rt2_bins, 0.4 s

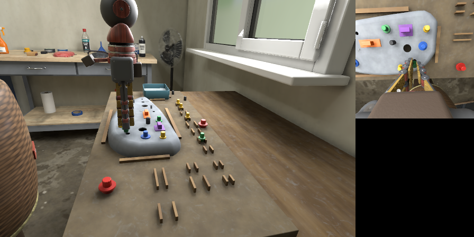R 426 -93 95, 0 1 -100, -39 -92 -1, 10. Base. Camera 236 -586 326, 56 73 -39, 81 -59 5

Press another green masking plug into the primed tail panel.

0 130 127 125 128 128 128 255 128 128 128
